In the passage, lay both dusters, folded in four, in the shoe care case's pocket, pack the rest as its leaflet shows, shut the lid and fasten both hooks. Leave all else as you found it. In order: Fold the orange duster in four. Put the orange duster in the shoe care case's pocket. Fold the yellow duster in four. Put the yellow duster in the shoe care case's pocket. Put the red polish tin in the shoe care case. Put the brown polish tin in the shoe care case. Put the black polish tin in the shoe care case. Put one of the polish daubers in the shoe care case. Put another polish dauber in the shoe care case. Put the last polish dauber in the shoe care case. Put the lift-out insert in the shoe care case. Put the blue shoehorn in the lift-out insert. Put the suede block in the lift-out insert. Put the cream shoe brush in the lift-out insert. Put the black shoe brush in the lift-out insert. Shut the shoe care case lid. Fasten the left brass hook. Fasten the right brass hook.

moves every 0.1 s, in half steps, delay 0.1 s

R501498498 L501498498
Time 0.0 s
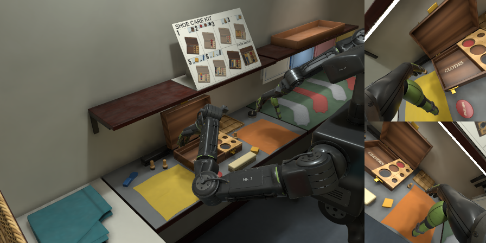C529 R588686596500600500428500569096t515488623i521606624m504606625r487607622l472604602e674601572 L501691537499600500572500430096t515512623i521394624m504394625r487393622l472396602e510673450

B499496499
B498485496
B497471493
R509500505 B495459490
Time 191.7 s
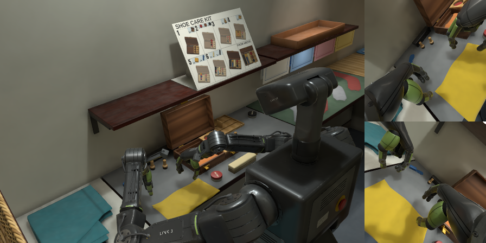C529 R492710518486599504420487559052t515513624i524580626m507581625r490540566l479539560e588687526 L454709496514598488522485404030t515476625i524431625m506431625r490460566l478461560e456682407

R494496447515494517500 L502492491505536504500
R494500444513494518500 L506494492506536502500
R495506442513494518500e498522483 L509498492507534503500
R496510441513494518500 L512504492507534503500
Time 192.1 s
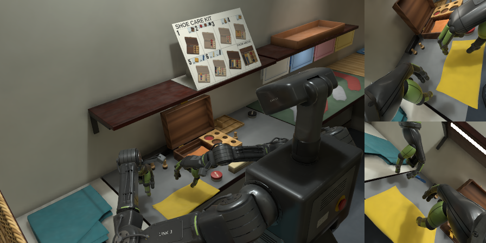C529 R489710506473595513420470553052t515513624i524580626m507581625r490540566l479539560e587692523 L454708494508599489495489401030t515476625i524431625m506430625r490460566l478461560e455681406

R495512439512494520500 L512504492507536501500
R495514439512494520500 L512504492506536499500
R495514439512494520500 L512506492507534501500
R495514439512494520500 L513506493507534501500
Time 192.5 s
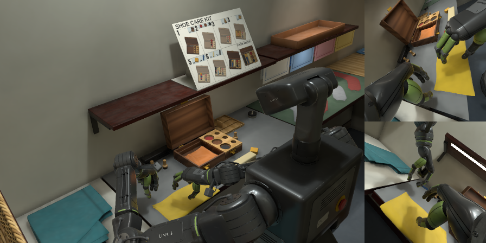C529 R487713493459589521424454545052t515513624i524580626m507581625r490540566l479539560e586699517 L456710493504600492469494405030t515476625i524431625m506430625r490460566l478461560e455681404

R495514439512494520500e495526471 L511506493506536502500e499496502
R495514442512494520500 L511504493506536502500
R494516444511494519500 L511506493507534501500
R494522457509494515500 L512510494506530499500
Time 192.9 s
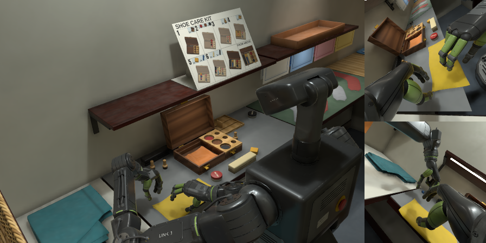C529 R485716481445579528430439537052t515513624i524580626m507581625r490540566l479539560e585705510 L458711491502600497445498417030t515476625i524431625m506430625r490460566l478461560e455681404

R492524468508496512500 L509514495504524501500
R491530483505498509500 L507518498504520501500
R491536493502498507500e502506491 L507522501503516500500
R491538498502498504500e501504496 L507524501503514500500
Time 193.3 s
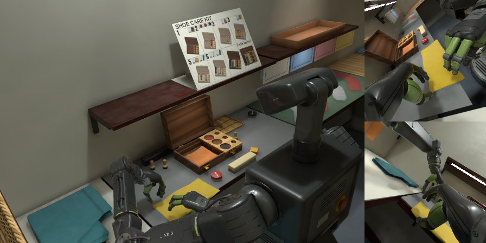C529 R482722475438573530434432532052t515513624i524580626m507581625r490540566l479539560e585709504 L459715491502600500431501428030t515476625i524431625m506430625r490460566l478461560e456683405

R490534500502498504500e501504493 L506524499503514500500
R490528500e498504493 L504522498500512500500
R489518501500500503500 L504516501500508500500
R486508504 L504514501
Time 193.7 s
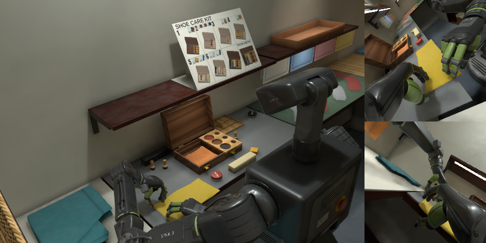C529 R479729475436571530436430530052t515513624i524580626m507581625r490540566l479539560e585710503 L460721491502600501424502435030t515476625i524431625m506430625r490460566l478461560e457685407

R485500506 L503510500
R485494509 L503508500
R488494508 L503508500
R491496505 L503506500
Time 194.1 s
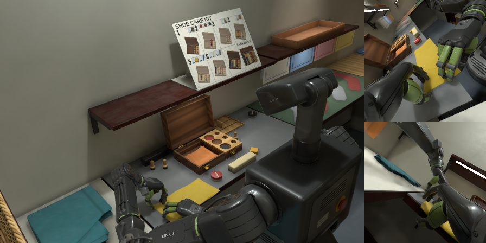C529 R475730476436571530436429530052t515513624i524580626m507581625r490540566l479539560e583710502 L460723491502600501423502436030t515476625i524431625m506430625r490460566l478461560e458686407

R495496503 L503502500
R499496502
hold
hold
R502496501 L503500500503502500500
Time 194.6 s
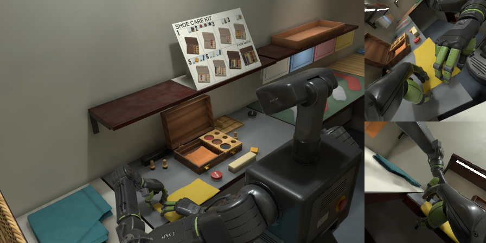C529 R474729477436571530436429530052t515513624i524580626m507581625r490540566l479539560e582709502 L460724491502600501424502436030t515476625i524431625m506430625r490460566l478461560e458686407

R499496502 L503504500
R498494503 L502506497502500497500
R499494504 L504504498
R499494504 L504508498502500497500
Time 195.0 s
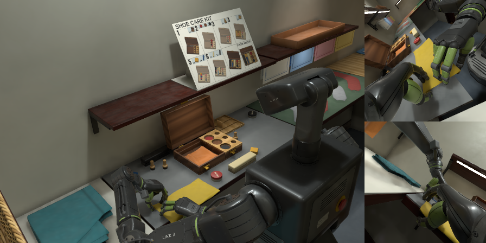C529 R473729477436571530436429530052t515513624i524580626m507581625r490540566l479539560e582709502 L460725491504600503423505436030t514476625i524431625m506430625r490460566l478461560e459687407

L503510500502500497500
Lt501499500
R502498501
Lt501499500
hold
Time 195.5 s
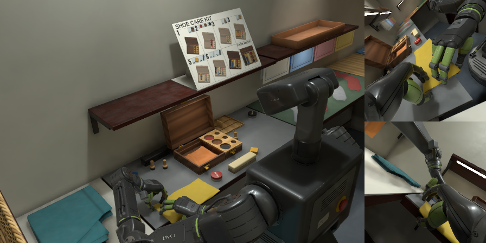C529 R473728478436571530436429530052t515513624i524580626m507581625r490540566l479539560e581709502 L460725491505600504423506436030t515476624i524431625m506430625r490460566l478461560e459687406

Rt500506500i500495500m500495500 Lt500495500i500505500m500505500
R503498500 L507506501
R506496499i500495500m500495500 L509504502i500506500m500505500
Rt500504500i500494500m500495500 L509504505t500494500i500506500m500505500
R506496499t500504500i500494500m500495500 L511504506t501493500i500506500m500505500
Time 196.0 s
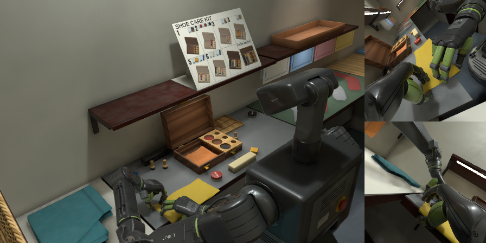C529 R473728478436571530436429530042t515519624i524575626m507576625r490540566l479539560e582709502 L460725491504600504423506436026t514476625i524436626m506435625r490460566l478461560e459687407

R506496499i500494500m500495500 L511504506t500491499i499506500m500505500
R506496499t500504500i500494500m500495500 L511504506t500489499i499506500m500506500
R506496499t500504500i500494500m500495500 L511504506t500488499i500506500m500506500
R506496499t500504500i500494500m500495500 L511504506i500506500m500506500
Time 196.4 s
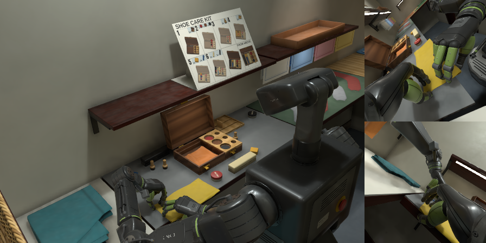C529 R474728477436571530436429530031t515523624i524568626m507569625r490540566l479539560e582709503 L461725492505600504423506436017t515474625i524443626m506442626r490460566l478461560e459687407

R507496498t500504500i500494500m500495500 L510504503t500490499i500506499m500506500
Rt500504500i500494500m500495500 L510504503t501489499i500507499m500506500
R504494498t500505500i500494500m500494500 L509504505t501489499m500506500
R506494499t500505500i500493500m500494500 L509504505t501490499
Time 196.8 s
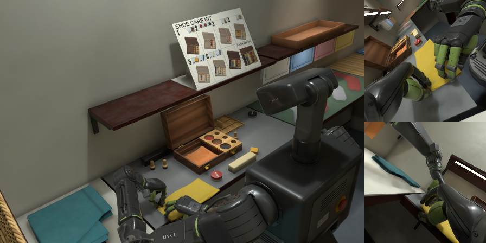C529 R475727477436571530436429530019t515527624i524560626m507563626r490540566l479539560e583709503 L462725492505600504423506436002t514467626i524451625m506449626r490460566l478461560e459688408

R506494499t500505500i500493500m500494500 Lt500489498m500503499
Rt500505500i500493499m500494500 Lt501491498i499501500m500503499
R504496501t500505500i499493499m500494500 Lt501484495i498504499m499506497r500500498l501499498
Rt500505500i499495499m500494500 Lt502477492i497507497m498509495r500500497
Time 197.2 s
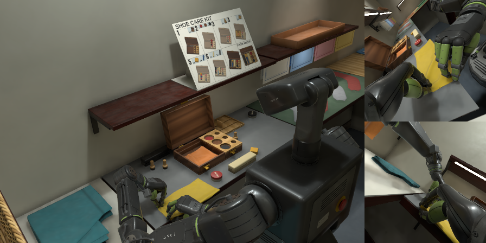C529 R475727477436571530436429530005t515533625i524552626m507555626r490540566l479539560e583709503 L463725493505600504423507436000t515464626i524454624m507452626r490460566l478461560e459688408

R506496499t500500499m500494499 Lt502475490i497508496m498511493r500500497l501500497
Rt500505499m500497499 Lm499510494r500500497l500500497
Rt500511497i499496498m499496497r500500498l500500498 Lr500500497
Rt501515496i499496498m499495497r500500497 Lr500500497l500500498
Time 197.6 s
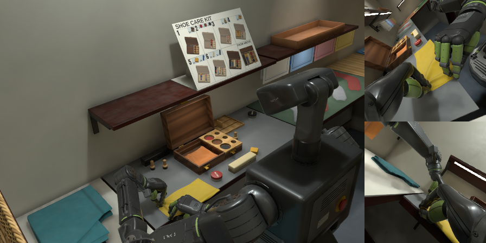C529 R476726477436571530436429530000t515534625i523548625m507550626r490540566l479539560e583709503 L463725493505600505423507436000t515461625i522456623m507453626r490460563l479461556e459688408

Rr500500497l501500497 Lr500500497l501499498
Rt502511497i499497499r500500497 Ll501499498
Rr500500497l501501497 Lr500499497l500499498
Rr500500497 Ll500500498
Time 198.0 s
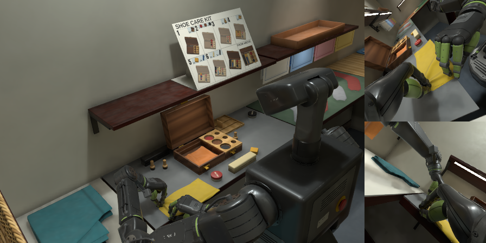C529 R476726477436571530436429530000t514536625i524547624m506550625r490540563l479539557e583709503 L463725493505600505423507436000t515461625i522455624m508453626r490460559l479460554e459688408

Rr500500497l500500498 Ll500499498
Rr500500497l500500498 Lr499499499l500499499
Rl500500498 L503502500t502478491m497509495
Rr500501498l500501498 L503500500499500502500t501488495i500498500m499501497r500500501l500501501
